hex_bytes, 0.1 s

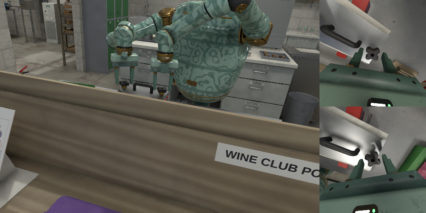R -134 362 1021, 0 100 -1, -94 0 -34, 53. L 35 362 970, -1 100 -1, 100 1 2, 53. Base. Camera 527, 3 42 91, 100 -7 0

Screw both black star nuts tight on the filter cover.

8067FB8057F98087BBE178017FF8078088087B4E0C800800800
